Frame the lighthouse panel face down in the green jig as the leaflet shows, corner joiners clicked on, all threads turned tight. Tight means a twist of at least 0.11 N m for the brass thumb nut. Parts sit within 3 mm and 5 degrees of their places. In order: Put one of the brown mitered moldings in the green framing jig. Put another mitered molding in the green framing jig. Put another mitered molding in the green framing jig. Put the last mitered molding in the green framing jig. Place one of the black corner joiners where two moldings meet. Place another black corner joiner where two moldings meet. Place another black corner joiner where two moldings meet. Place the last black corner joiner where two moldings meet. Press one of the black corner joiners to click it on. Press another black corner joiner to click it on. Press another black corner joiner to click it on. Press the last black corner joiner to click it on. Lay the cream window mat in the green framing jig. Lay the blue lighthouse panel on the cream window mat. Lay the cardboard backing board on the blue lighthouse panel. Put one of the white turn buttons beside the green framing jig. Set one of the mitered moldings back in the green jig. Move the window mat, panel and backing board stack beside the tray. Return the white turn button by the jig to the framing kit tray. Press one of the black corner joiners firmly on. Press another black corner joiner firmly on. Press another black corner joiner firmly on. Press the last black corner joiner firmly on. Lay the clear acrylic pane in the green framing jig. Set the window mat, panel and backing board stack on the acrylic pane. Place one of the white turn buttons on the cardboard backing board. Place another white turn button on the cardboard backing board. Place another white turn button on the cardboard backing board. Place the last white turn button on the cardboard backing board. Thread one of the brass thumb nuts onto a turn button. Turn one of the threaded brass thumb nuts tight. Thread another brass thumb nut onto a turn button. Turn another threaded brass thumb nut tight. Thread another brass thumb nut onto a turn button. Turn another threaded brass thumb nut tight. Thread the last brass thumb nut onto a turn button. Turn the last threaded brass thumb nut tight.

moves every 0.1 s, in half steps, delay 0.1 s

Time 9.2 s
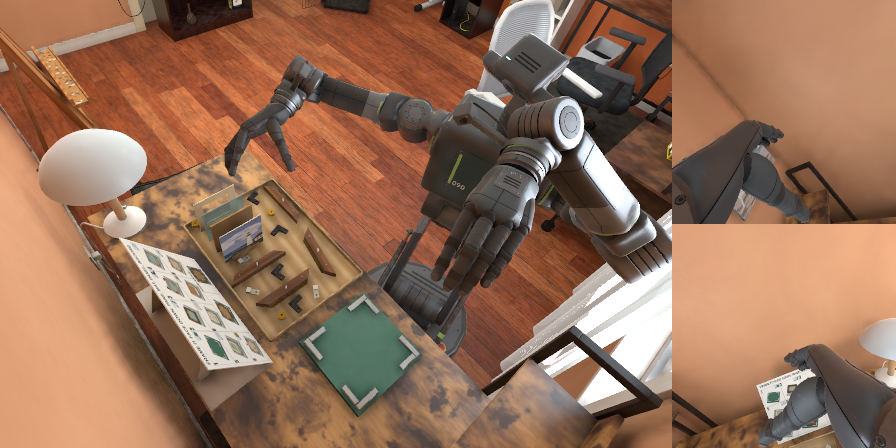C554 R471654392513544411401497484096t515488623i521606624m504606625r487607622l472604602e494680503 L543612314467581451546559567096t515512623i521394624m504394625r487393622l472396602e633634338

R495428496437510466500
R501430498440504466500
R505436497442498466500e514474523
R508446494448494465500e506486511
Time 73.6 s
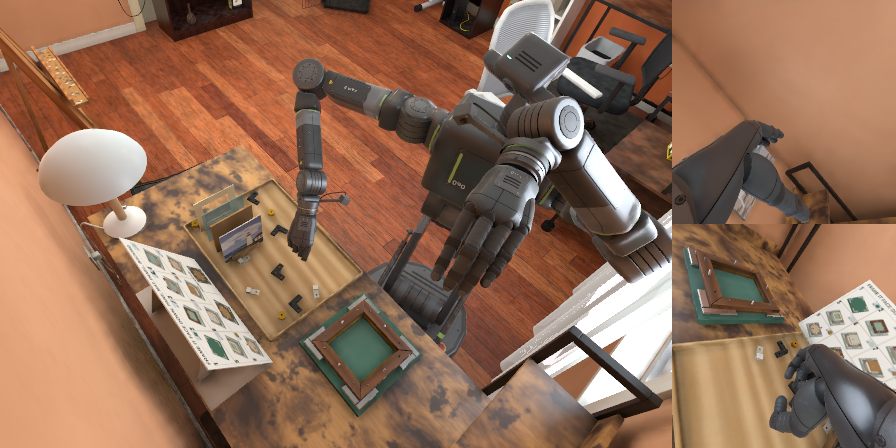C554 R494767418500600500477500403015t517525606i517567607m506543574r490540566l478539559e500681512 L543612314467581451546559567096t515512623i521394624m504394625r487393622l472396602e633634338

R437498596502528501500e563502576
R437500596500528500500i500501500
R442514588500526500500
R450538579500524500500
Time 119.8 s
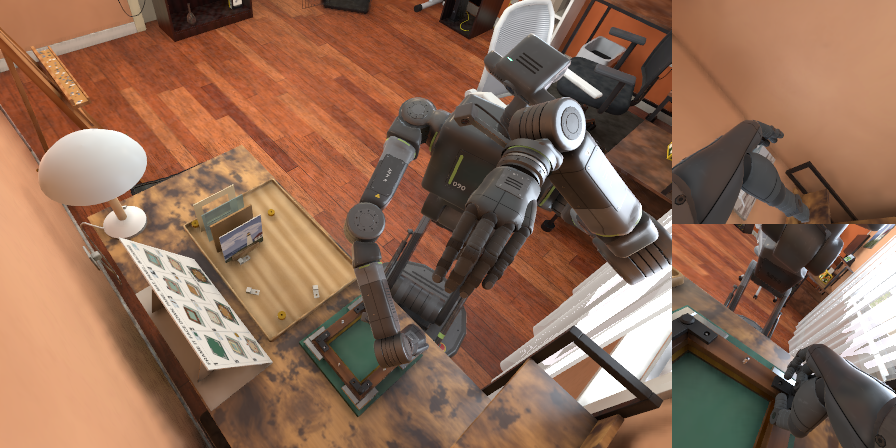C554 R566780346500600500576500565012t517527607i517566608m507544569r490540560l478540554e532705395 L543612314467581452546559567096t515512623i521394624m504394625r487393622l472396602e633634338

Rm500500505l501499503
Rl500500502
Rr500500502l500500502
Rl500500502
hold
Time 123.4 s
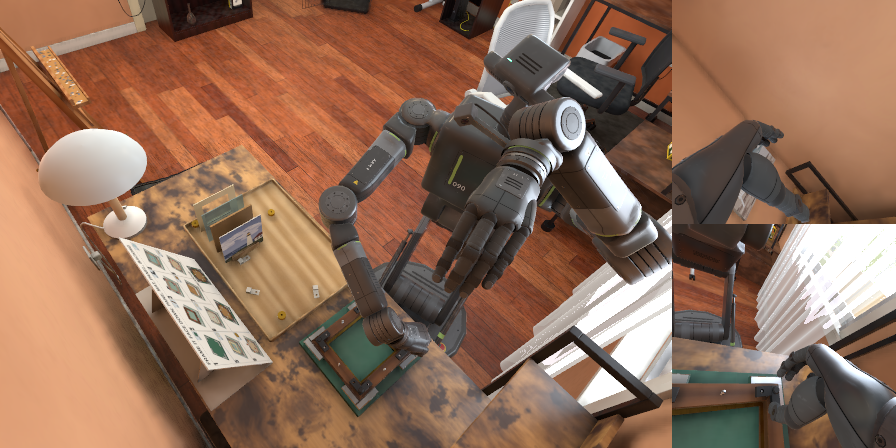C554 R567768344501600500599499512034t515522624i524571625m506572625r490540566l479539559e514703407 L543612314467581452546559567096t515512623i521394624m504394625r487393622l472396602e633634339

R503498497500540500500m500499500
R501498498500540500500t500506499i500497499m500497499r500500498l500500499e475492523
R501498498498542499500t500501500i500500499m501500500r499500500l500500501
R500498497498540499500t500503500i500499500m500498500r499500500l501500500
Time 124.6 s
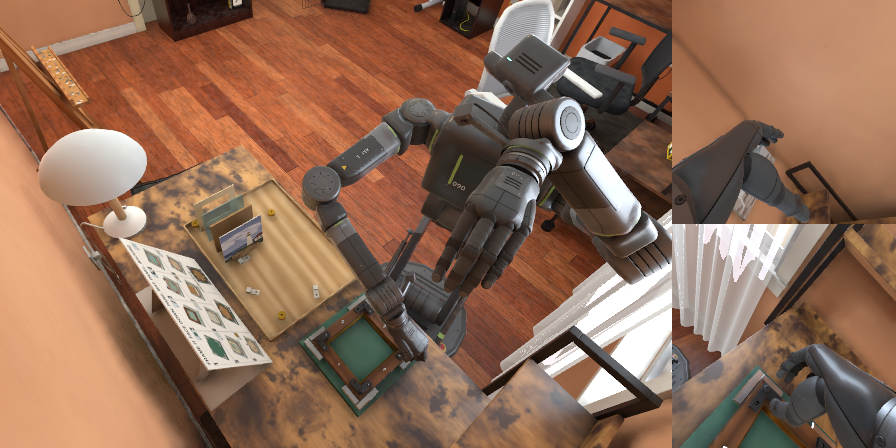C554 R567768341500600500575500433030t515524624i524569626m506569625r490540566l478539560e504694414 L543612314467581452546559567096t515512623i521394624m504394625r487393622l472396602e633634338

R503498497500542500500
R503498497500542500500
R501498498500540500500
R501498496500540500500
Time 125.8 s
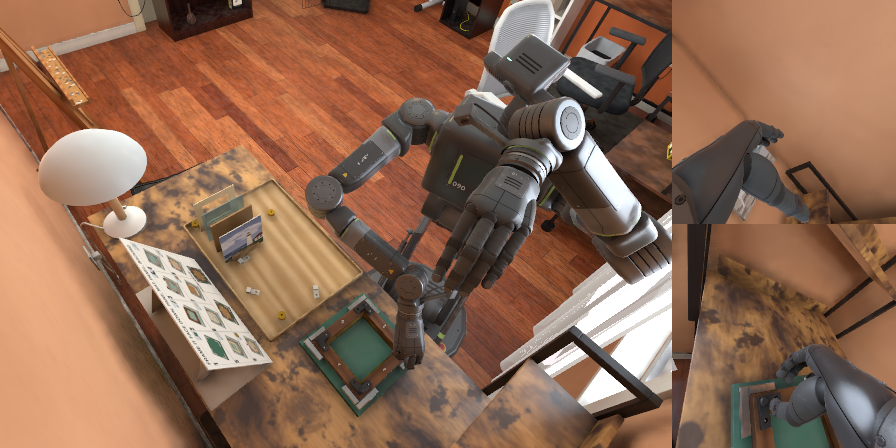C554 R567768338500600500503500400030t515524624i524569626m506570625r490540566l478539560e508705414 L543612314467581452546559567096t515512623i521394624m504394625r487393622l472396602e633634339

R501498498499530502500
R503500500499518502500
hold
hold
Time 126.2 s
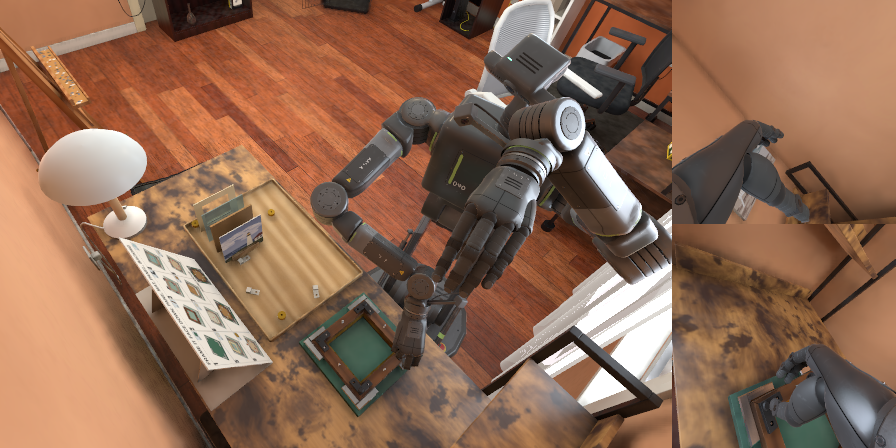C554 R568768337500600499481499402030t515524624i524569626m506570625r490540566l478539560e511707412 L543612314467581452546559567096t515512623i521394624m504394625r487393622l472396602e633634338

hold
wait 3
R499514502
R499528502
R500532503
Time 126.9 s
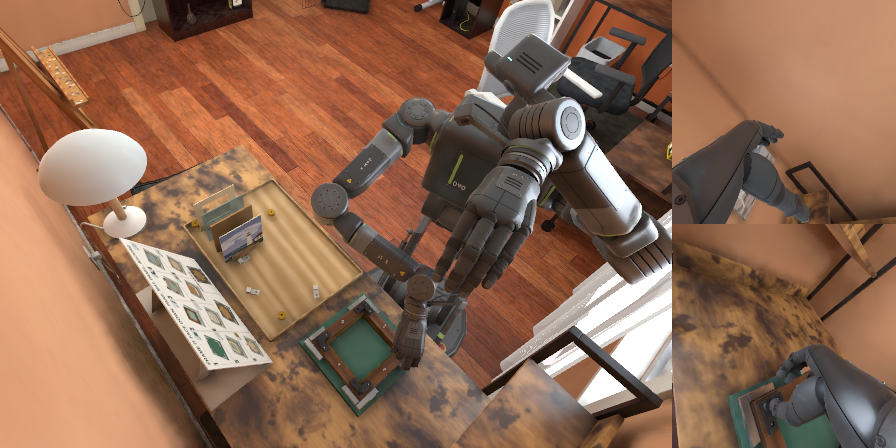C554 R567771337500600499482499402030t515524624i524569626m506570625r490540566l478539560e512709412 L543612314467581452546559567096t515512623i521394624m504394625r487393622l472396602e633634338

R502524501
R502520501
R500526503
R499526504t501501500
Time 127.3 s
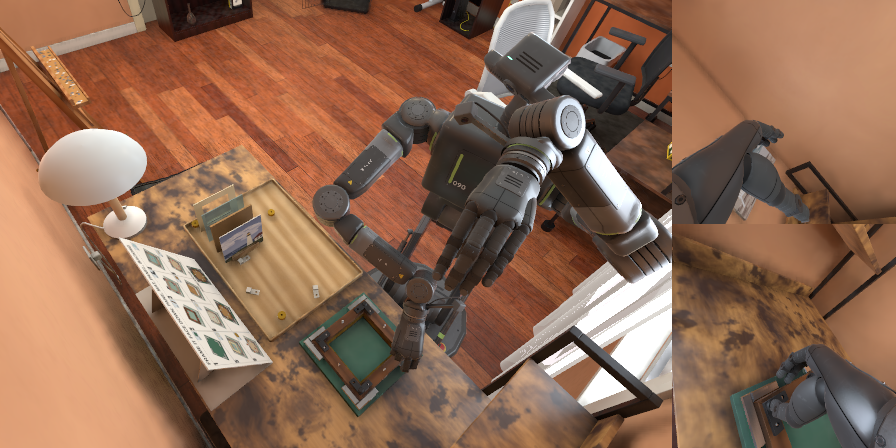C554 R568772337500600499482499402031t513523624i524569626m506570625r490540566l478539560e512710412 L543612314467581451546559567096t515512623i521394624m504394625r487393622l472396602e633634338

R499526504502502501500t502502501
hold
Rt503501501
hold
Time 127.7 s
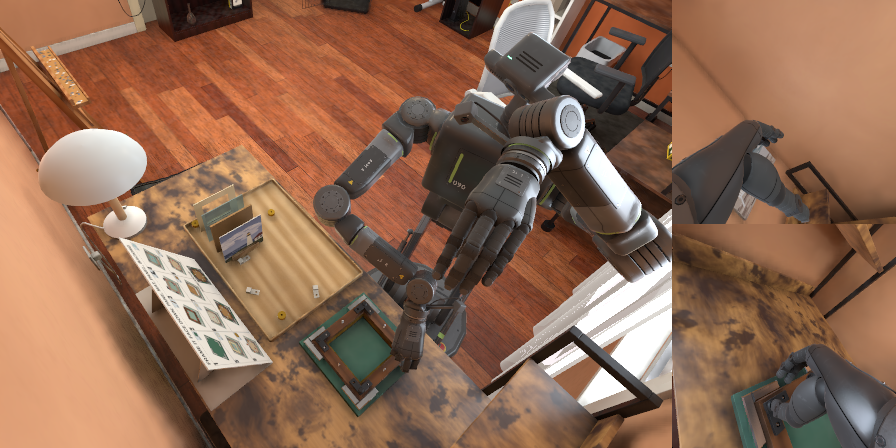C554 R568772337500600500481501402030t513524624i524569626m506570625r490540566l478539560e513710412 L543612314467581451546559567096t515512623i521394624m504394625r487393622l472396602e633634338

R497512503499500502500t504501501e497500500
R497486503e493486499
R482472490t504501501
R458466466t501500500
R434478448t499499500
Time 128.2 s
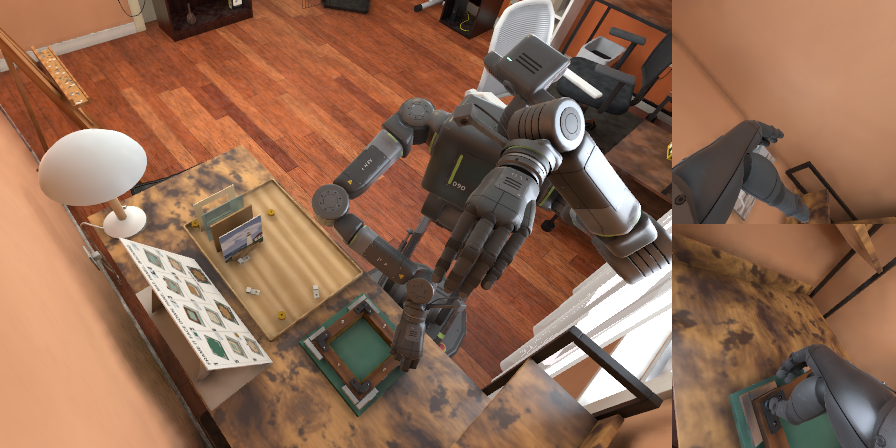C554 R565770335500600501482501402029t517525625i524569626m506570625r490540566l478539560e511706412 L543612313467581452546559567096t515512623i521394624m504394625r487393622l472396602e633634338

R422488437t498499499e493478496
R416496432e498480493
R416496429e505484488
R419496432e512488484
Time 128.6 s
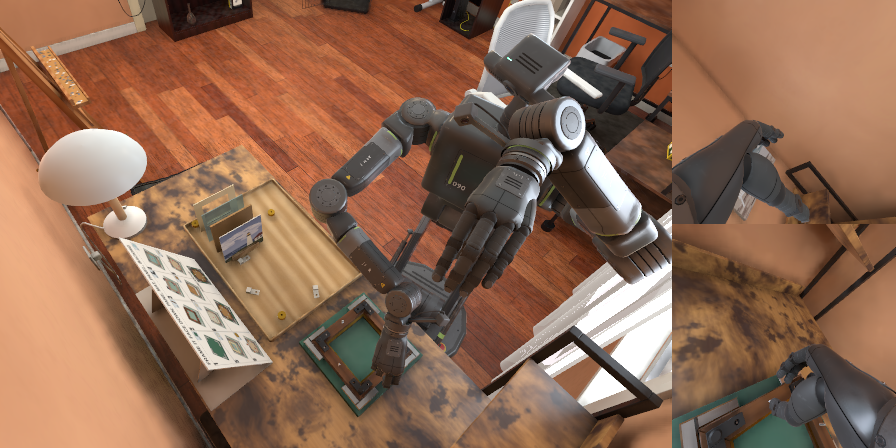C554 R552768324500600500482500402030t515524624i524569626m506570625r490540566l478539560e510703411 L543612314467581452546559567096t515512623i521394624m504394625r487393622l472396602e633634338

R422496434e516490479
R438504449e520498480
R464520471
R488528489
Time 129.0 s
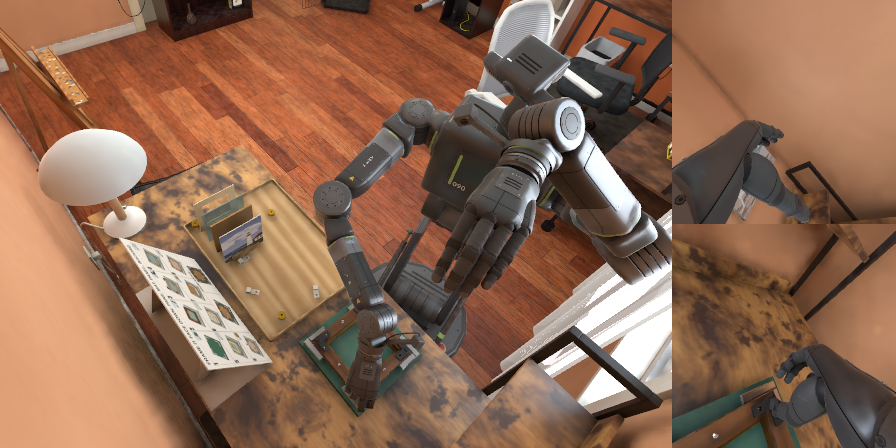C554 R536768311500600501482501402030t515524624i524569626m506570625r490540566l478539560e513701407 L543612314467581452546559567096t515512623i521394624m504394625r487393622l472396602e633634339

R496528499
R500520500
R500522503
R502526504
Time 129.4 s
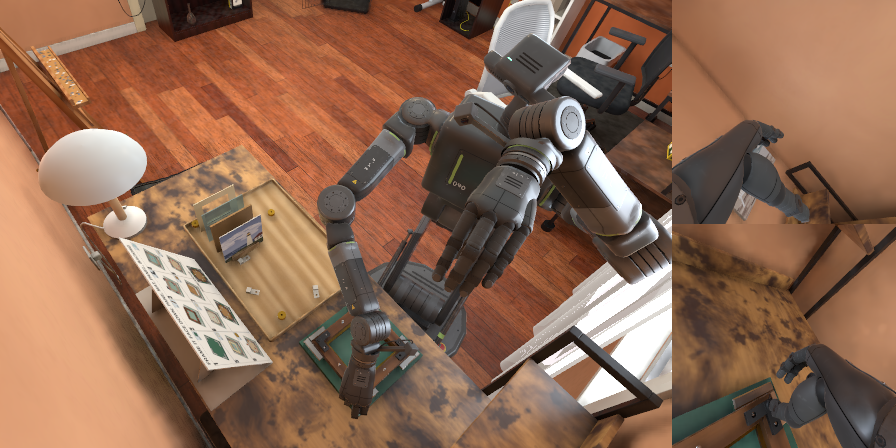C554 R534772309500600500482500402031t515523624i524569626m506570625r490540566l478539560e516704406 L544612314467581451546559567096t515512623i521394624m504394625r487393622l472396602e633634338

Rt500501501
hold
Rt501501501
Rt501502501
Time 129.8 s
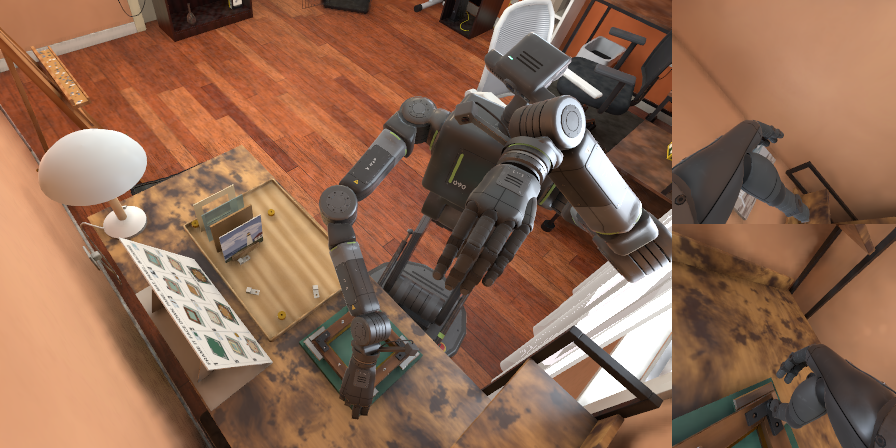C554 R535772309500600500482500402031t514524624i524569626m506570625r490540566l478539560e516704406 L544612314467581451546559567096t515512623i521394624m504394625r487393622l472396602e633634338

R498520506
R498498506
R494476510t502502500
R475468531t501500500
R454470558t500499500e437478557
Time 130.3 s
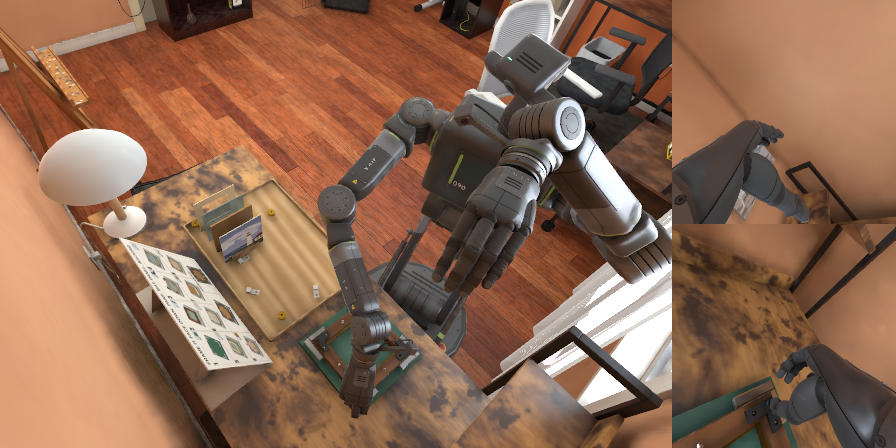C554 R534771310500600501482501402029t515526625i524569626m506570625r490540566l478539560e515703407 L543612313467581452546559567096t515512623i521394624m504394625r487393622l472396602e633634338

R439484579e430484571
R434492585e434488578
R429498587e442492582
R429498584e448488587
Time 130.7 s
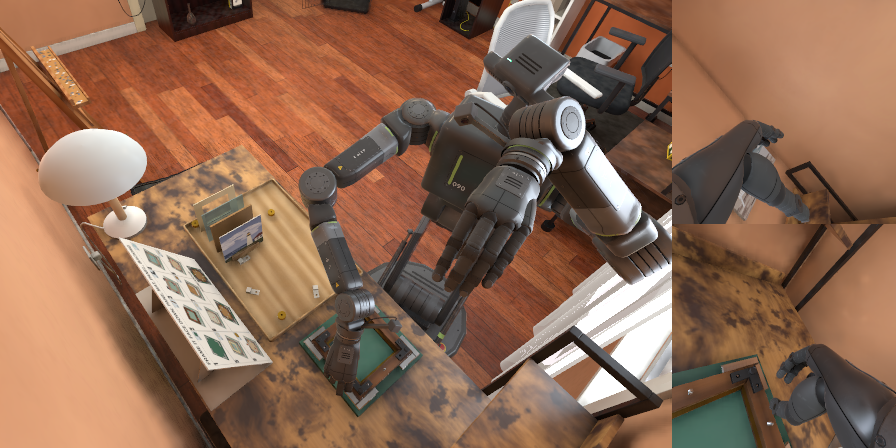C554 R521768325500600500481500402029t516525625i524569626m506570625r490540566l478539560e499700424 L543612314467581451546559567096t515512623i521394624m504394625r487393622l472396602e633634339

R433500583e456488584
R441502573e465490573
R461514551
R481526528
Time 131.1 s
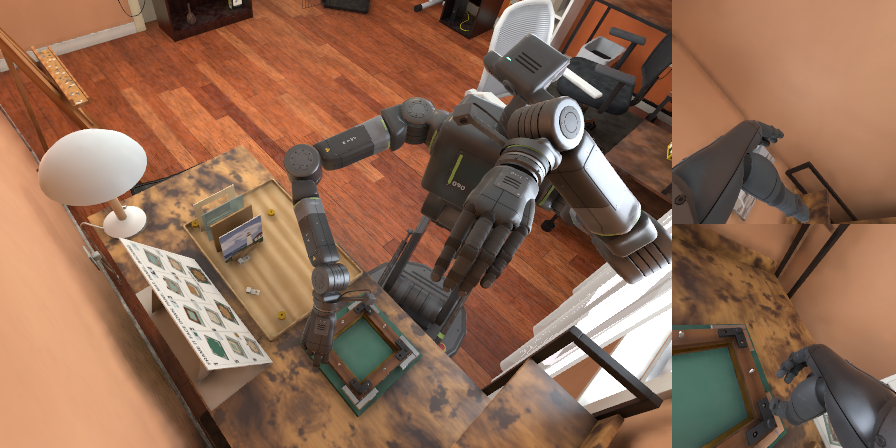C554 R509768339500600500481500402029t516525625i524569626m506570625r490540566l478539560e492698436 L543612314467581452546559567096t515512623i521394624m504394625r487393622l472396602e633634338

R498528509
R500524500
R504520498
R502522501t500502499
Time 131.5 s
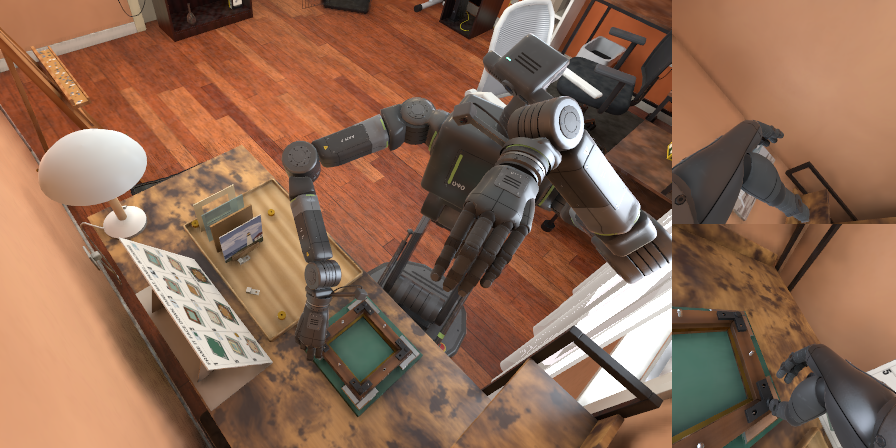C554 R507773343500600500482500402032t515522625i524569626m506570625r490540566l478539560e492700439 L543612314467581451546559567096t515512623i521394624m504394625r487393622l472396602e633634338

R502522501
hold
Rt502504500
R500518503
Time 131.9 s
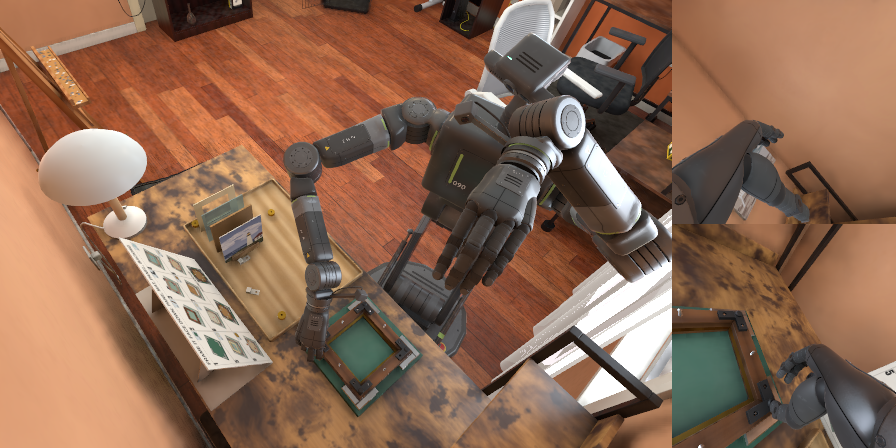C554 R507773342500600500482500402033t514522624i524569626m506570625r490540566l478539560e492700439 L543612314467581451546559567096t515512623i521394624m504394625r487393622l472396602e633634338

Rt502505500
R502504504t503505500
R502480504t503506500
R517466514
R544464535t501501500
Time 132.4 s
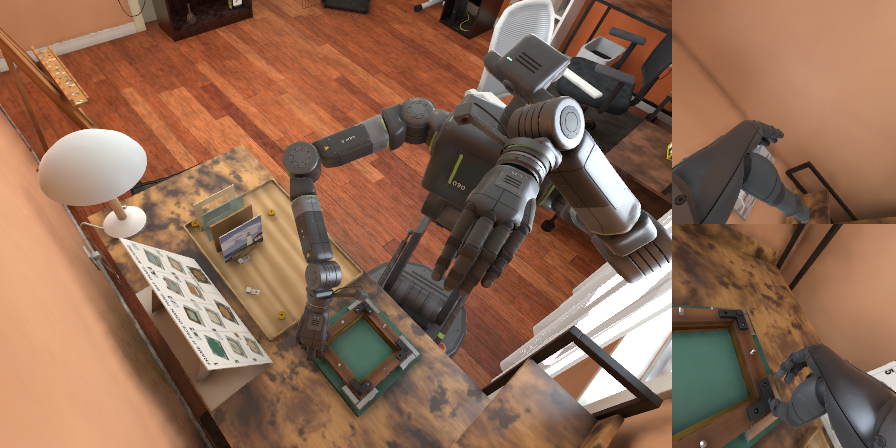C554 R507771343500600501482501402028t516527624i524569626m506570625r490540566l478539560e491699440 L543612314467581452546559567096t515512623i521394624m504394625r487393622l472396602e633634339

R569480558t499498500e490496533
R581490568t499497500e492504533
R587496571e495510530
R589500572e499518526
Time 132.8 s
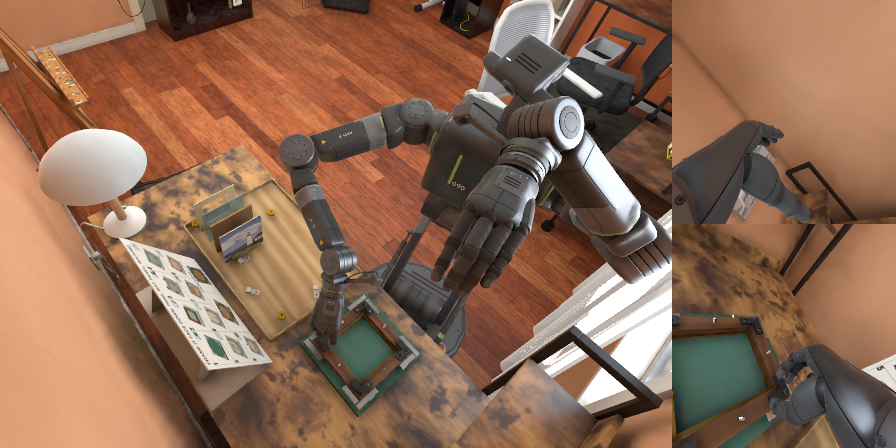C554 R520768354500600500481500402029t516525624i524569626m506570625r490540566l478539560e490700447 L543612314467581451546559567096t515512623i521394624m504394625r487393622l472396602e633634339

R586500569e501520520
R581500565e504520514
R565508554
R539522531
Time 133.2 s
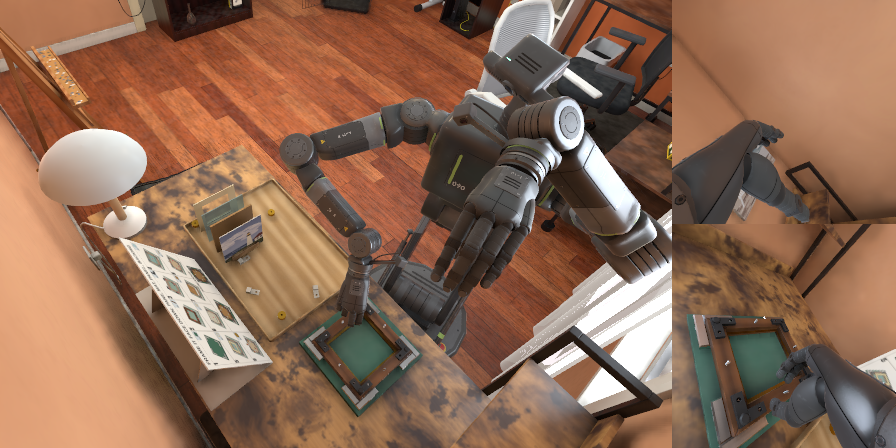C554 R535768366500600500481499402030t516525624i524569626m506570625r490540566l478539560e490703450 L543612314467581452546559567096t515512623i521394624m504394625r487393622l472396602e633634339

R518530513
R506526502
R503520500
R502524501
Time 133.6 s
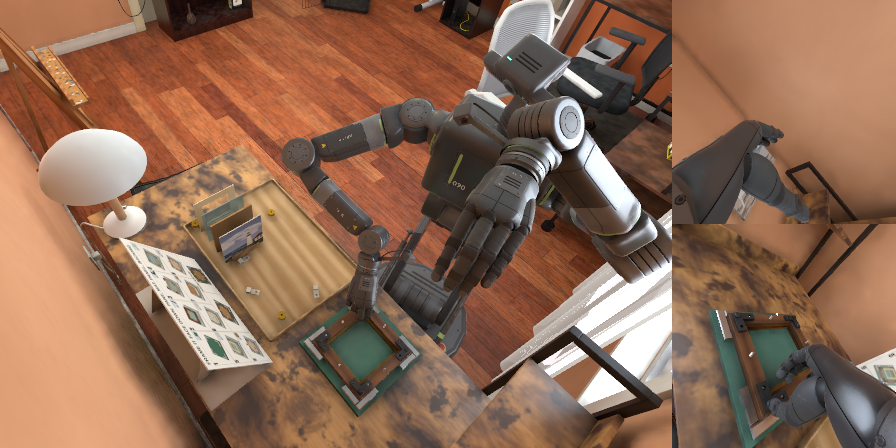C554 R540772370500600500481500402031t515524624i524569626m506570625r490540566l478539560e491707451 L543612314467581451546559567096t515512623i521394624m504394625r487393622l472396602e633634338

R500526503
Rt501501501
hold
hold
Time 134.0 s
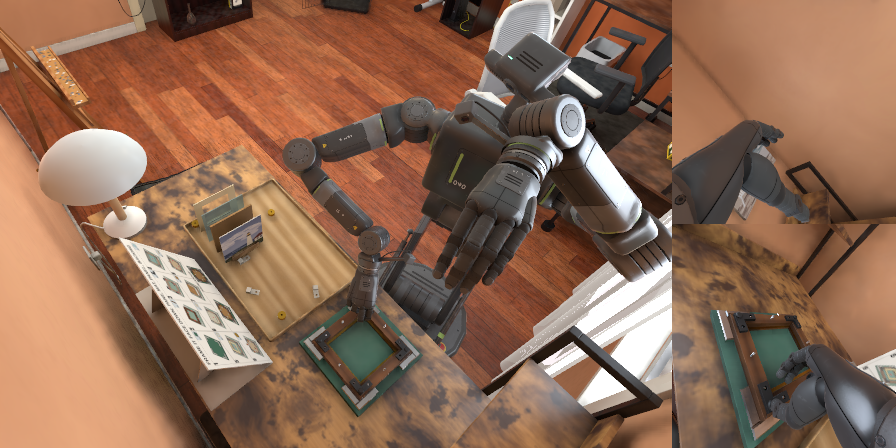C554 R540773370500600500482500402030t514524623i524569626m506570625r490540566l478539560e491707451 L544612315467581451546559567096t515512623i521394624m504394625r487393622l472396602e633634338

R497500500
R491478498t502501502
R470468474e490474499
R447472454t501500500e491468492
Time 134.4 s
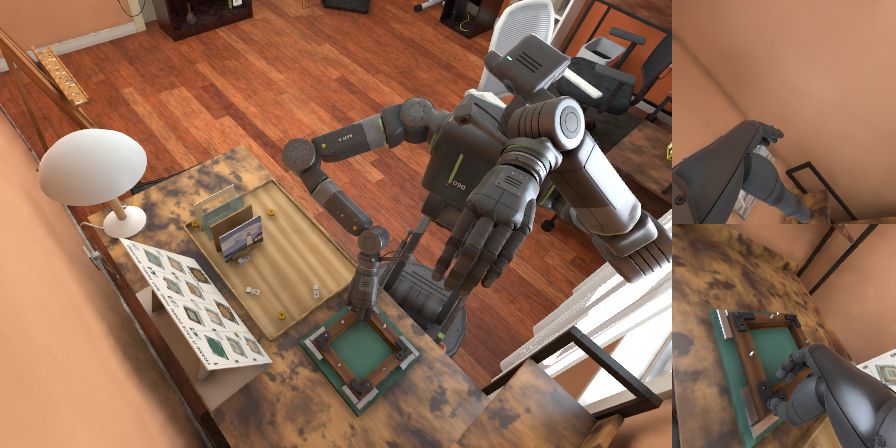C554 R539771369500600501482501402030t515525625i524569626m506570625r490540566l478539560e490705450 L543612314467581452546559567096t515512623i521394624m504394625r487393622l472396602e633634338

R429486438t500500499e495472485
R422492432e499478480
R416494426e501480474
R416496426e504482469
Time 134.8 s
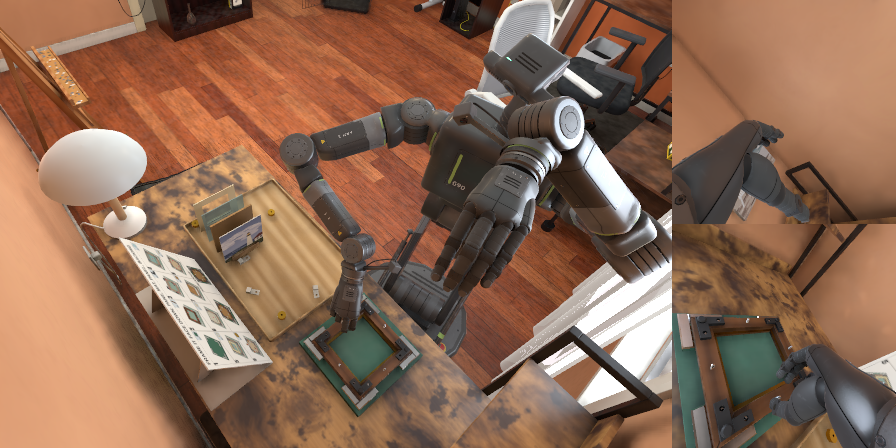C554 R526768359500600501481501402029t516525625i524569626m506570625r490540566l478539560e490701448 L543612314467581451546559567096t515512623i521394624m504394625r487393622l472396602e633634338

R420496430e506486463
R429500438e507492464
R452512458e508502475
R477524480e509510484
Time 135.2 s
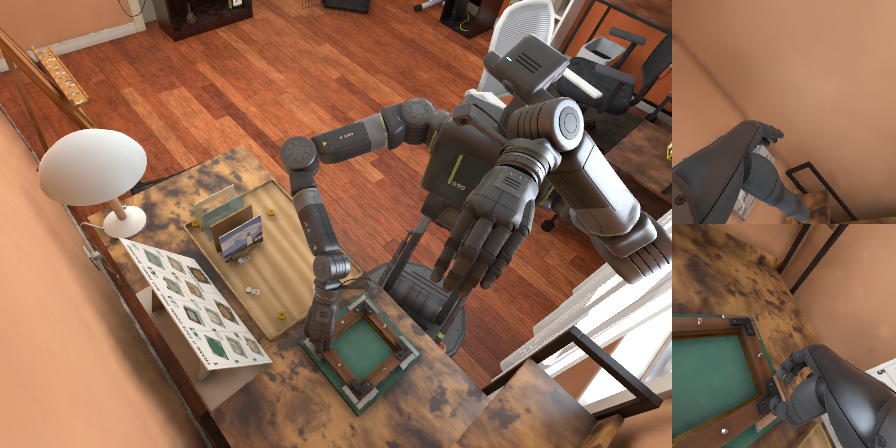C554 R508769344500600501482501402030t515525624i524569626m506570625r490540566l478539560e491698440 L543612314467581452546559567096t515512623i521394624m504394625r487393622l472396602e633634339

R495528496
R500522500
R502518501
R503526503
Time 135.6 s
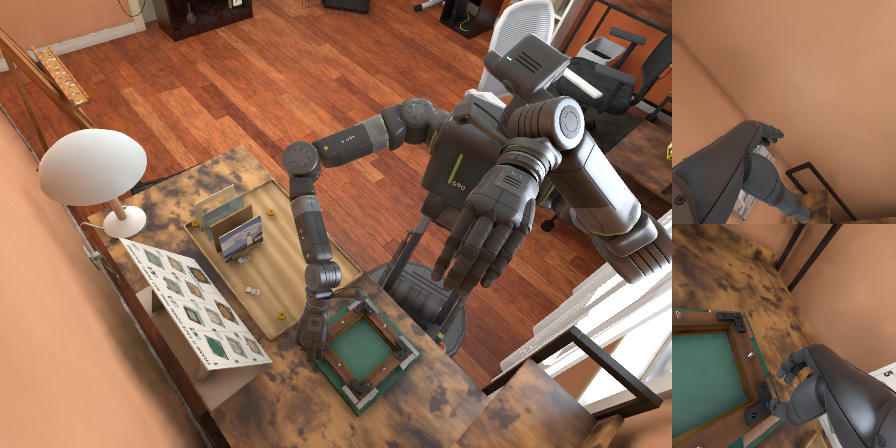C554 R507772342500600500482500402031t515524624i524569626m506570625r490540566l478539560e492699438 L543612314467581451546559567096t515512623i521394624m504394625r487393622l472396602e633634338

hold
Rt500502500
hold
hold
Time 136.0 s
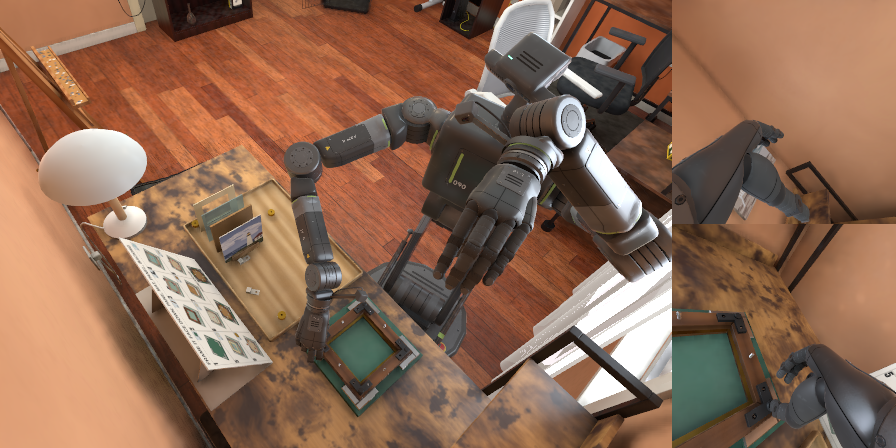C554 R507772342500600500482500402031t514523624i524569626m506570625r490540566l478539560e492700438 L544612314467581451546559567096t515512623i521394624m504394625r487393622l472396602e633634338

R500526506
R500506506t501503501
R500468506
R499426504
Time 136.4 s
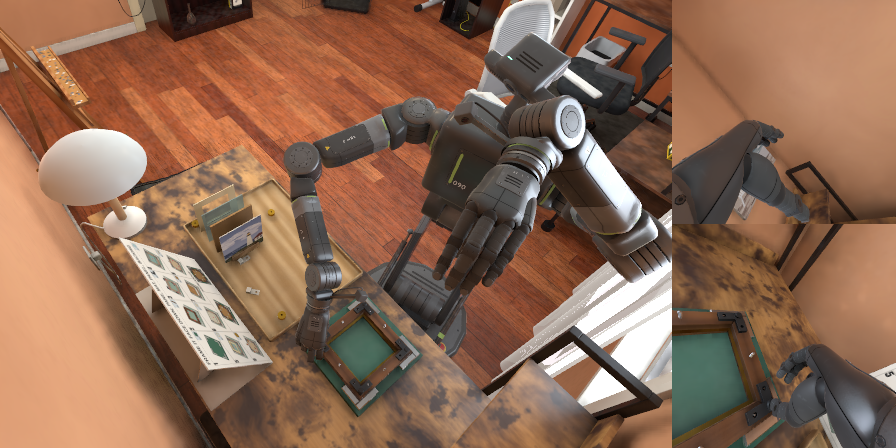C554 R507771342500600501482501402029t515525625i524569626m506570625r490540566l478539560e492699438 L543612314467581452546559567096t515512623i521394624m504394625r487393622l472396602e633634338

R499388504496502502500t500499500e483446517
R493386518499510502500t500505500i500494500m500495500e482444524
R478398534500522503500e483450535
R464430551500532503500m500495500
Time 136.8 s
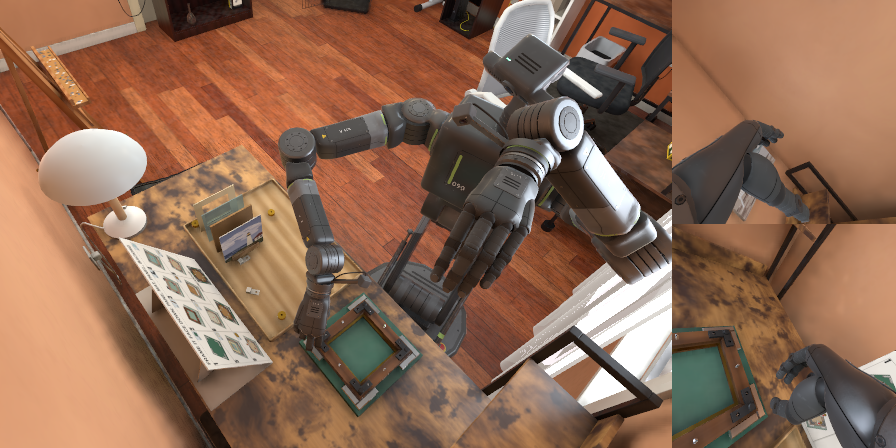C554 R505753344499600500477500403024t515528625i524566626m506567625r490540566l478539560e489691442 L543612314467581452546559567096t515512623i521394624m504394625r487393622l472396602e633634338

R454462558500538503500t500505498i500497499m500498499l501500499
R452490561503540503500t500500499i500499500m500499500l501500500
R452498561503542503500t500499500
R453498560503542503500
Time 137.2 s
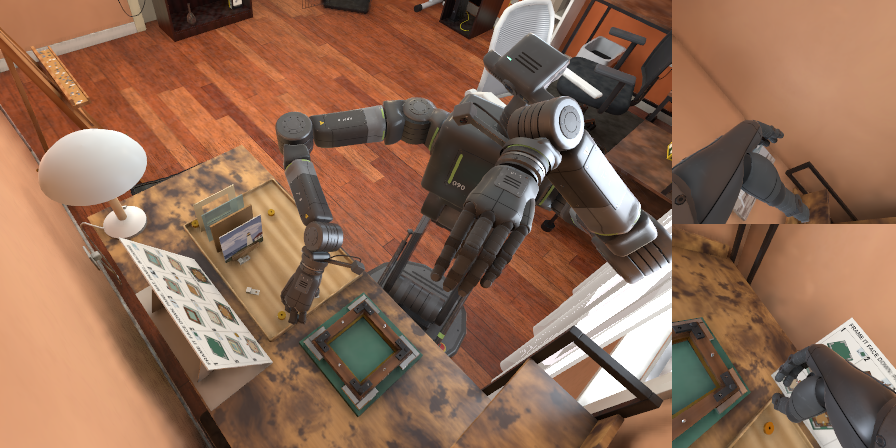C554 R494746357497600501449499414017t515531624i524563626m506564625r490540566l479539560e486687454 L543612314467581452546559567096t515512623i521394624m504394625r487393622l472396602e633634338

R453498560503540503500e495492536
R453498560505540504500
R450498563505542504500
R450498563503542503500
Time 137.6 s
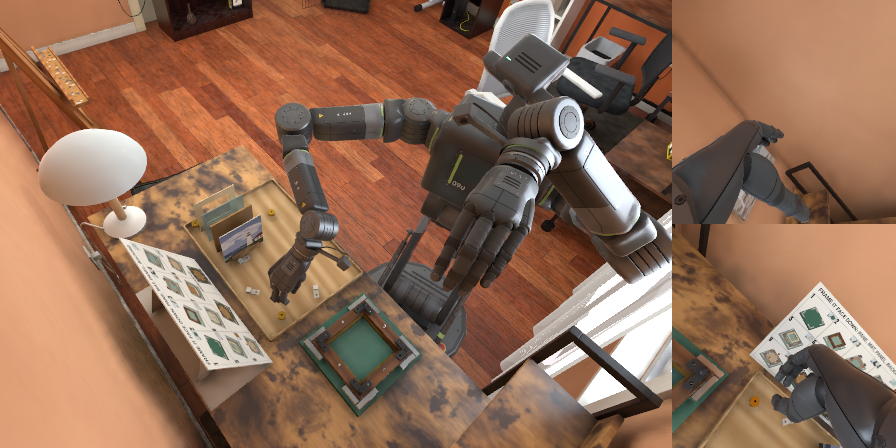C554 R484746370496600504427500432018t515530624i524563626m506564625r490540566l479539560e485686461 L543612314467581452546559567096t515512623i521394624m504394625r487393622l472396602e633634338

R452498561503540503500
R453498560504540501500
R452498561506542502500
R452498561506542502500e500492521
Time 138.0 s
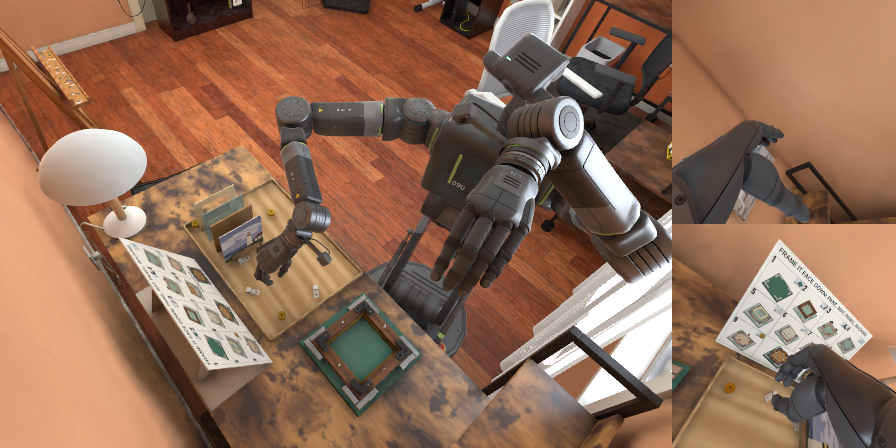C554 R474746382496600507410500456018t515530624i524563626m506564625r490540566l479539560e485686468 L543612314467581451546559567096t515512623i521394624m504394625r487393622l472396602e633634338

R452498561504540501500
R452498561504540501500
R450498563504540501500
R452498561504542501500
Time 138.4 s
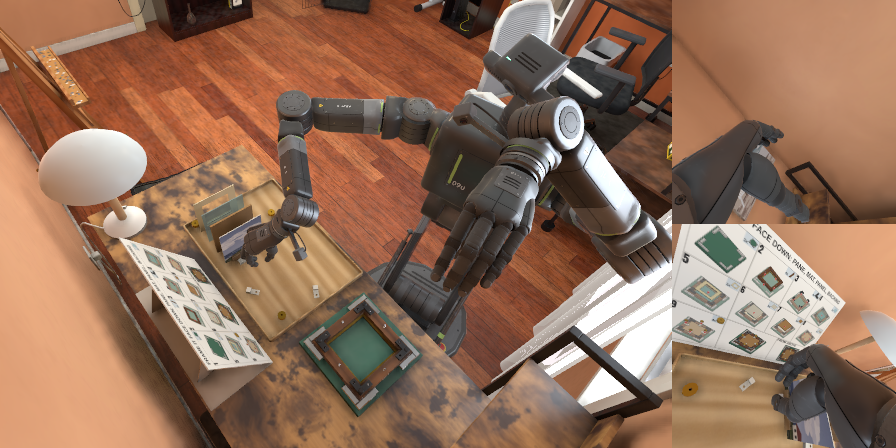C554 R465746393498599510402500479018t515530624i524563626m506564625r490540566l479539560e486685471 L543612314467581452546559567096t515512623i521394624m504394625r487393622l472396602e633634338

R449498562504542501500
R450498560504542501500
R449496562504540501500
R452496561506540500500e501492511
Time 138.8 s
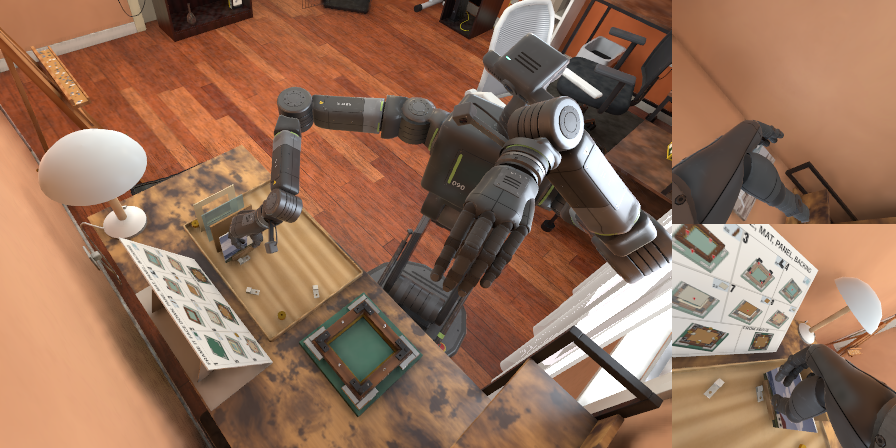C554 R453746407501599513401500511018t515530624i524563626m506564625r490540566l479539560e486685476 L543612314467581452546559567096t515512623i521394624m504394625r487393622l472396602e633634338

R452498561504542498500
R450496563504542498500
R450498563504540498500
R450498563506540500500
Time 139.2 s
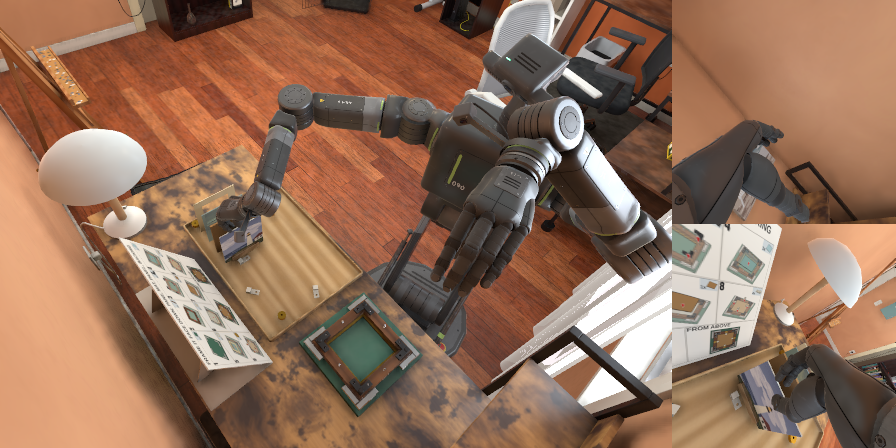C554 R443746420507599515408501539018t515530624i524563626m506564625r490540566l479539560e486684478 L543612314467581452546559567096t515512623i521394624m504394625r487393622l472396602e633634338

R449498562504542501500
R450496560503542500500
R450496563504540498500
R453496560504538498500
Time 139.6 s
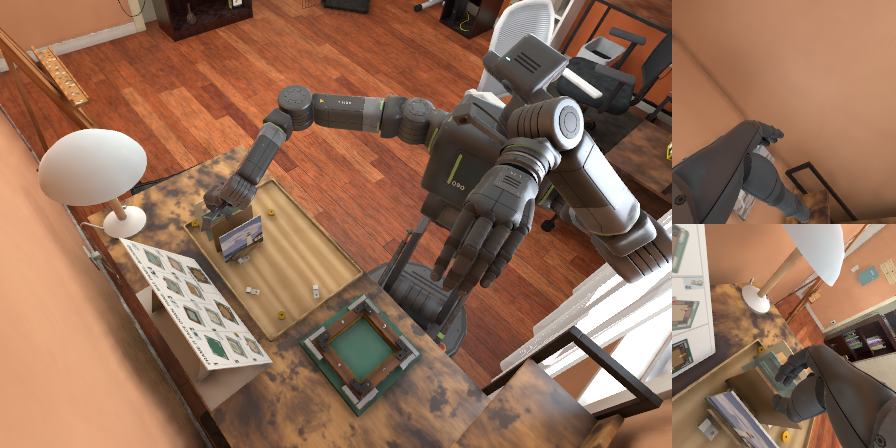C554 R434746431512598514421500561018t515530624i524563626m506564625r490540566l479539560e486685477 L543612314467581451546559567096t515512623i521394624m504394625r487393622l472396602e633634338

R460496552503534500500
R473498537501524498500e498496485
R489498519500512500500
hold
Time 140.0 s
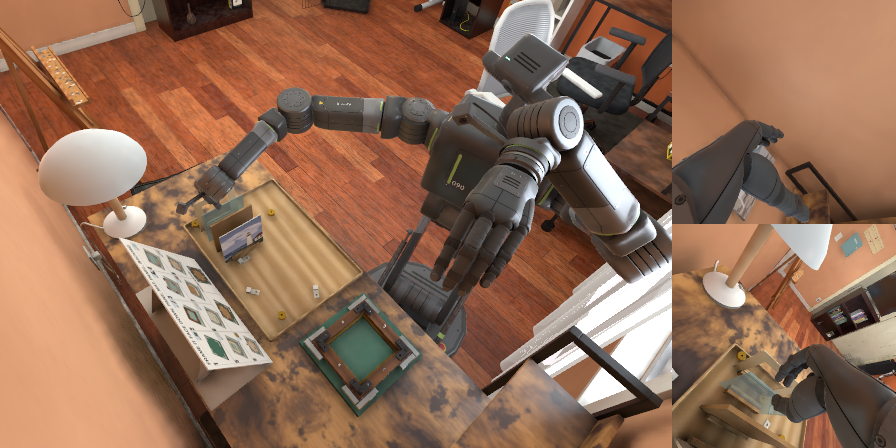C554 R427746440516598513435501576018t515530624i524563626m506564625r490540566l479539560e486685474 L543612314467581451546559567096t515512623i521394624m504394625r487393622l472396602e633634338

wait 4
R503496500
hold
hold
R507508498
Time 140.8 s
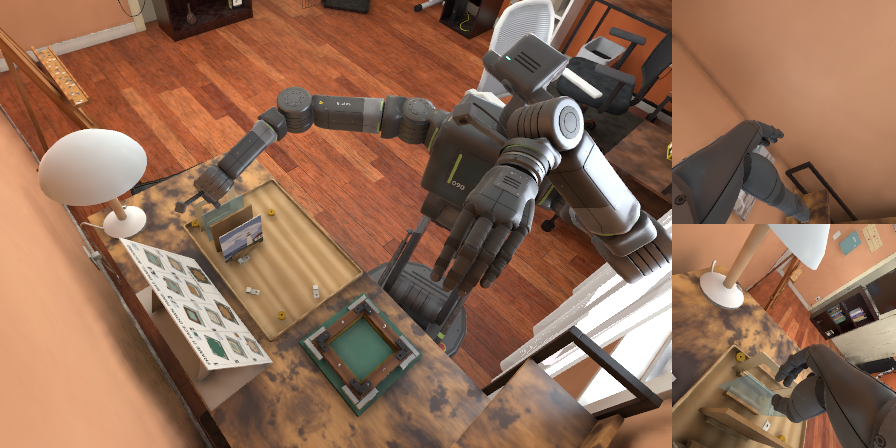C554 R427746440516598513436500576018t515530624i524563626m506564625r490540566l479539560e486685475 L543612314467581452546559567096t515512623i521394624m504394625r487393622l472396602e633634338

R508520497
R508528497
R504526498
R503524500
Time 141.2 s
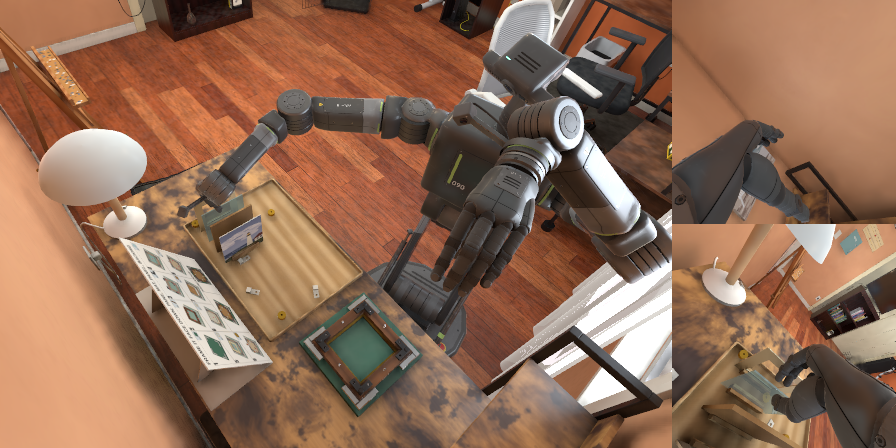C554 R428751439516598513435500576018t515530624i524563626m506564625r490540566l479539560e486686474 L543612314467581451546559567096t515512623i521394624m504394625r487393622l472396602e633634338

R503522500
R503514500500500500500
hold
hold
